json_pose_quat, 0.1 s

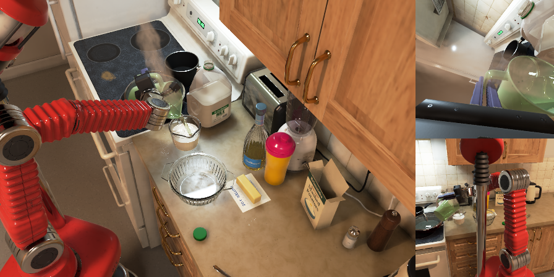R 112 606 275, -50 84 -21, 34 -3 -94, 9. Camera 662 -379 1137, -21 65 -73, 95 31 0
{"arm": {"position": [0.112, 0.606, 0.275], "rotation": [0.622, -0.715, -0.310, 0.081], "gripper": 0.009}}

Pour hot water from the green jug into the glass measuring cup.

{"arm": {"position": [0.114, 0.606, 0.277], "rotation": [0.625, -0.713, -0.307, 0.084], "gripper": 0.000}}
